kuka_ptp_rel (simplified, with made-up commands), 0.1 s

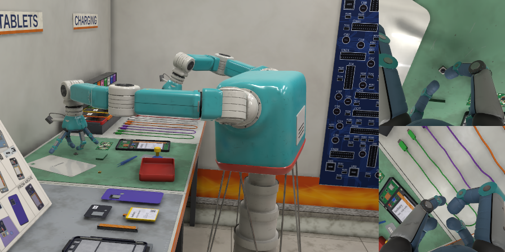R joints 88 58 -64 118 81 -84 -121, 468 -150 915, 33 12 -94, -88 -33 -35, 6, tips 0 0 123, 19 0 91, 0 19 91, -19 0 91. L joints 88 40 -75 51 -87 88 8, 625 256 824, -1 0 -100, 94 -34 -1, 17, tips 0 15 111, 96 0 109, 0 -15 111, -90 0 114. Torso joints 318. Base. Camera -283 1464 1303, 35 -90 -25, -93 -38 4

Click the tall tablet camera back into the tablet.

R: GRIP(6.4)
L: PTP_REL {A1 -0.42, A2 -0.50, A3 -0.12, A4 -0.62, A5 -0.20, A6 -0.52, A7 -0.26}
L: GRIP(16.9)
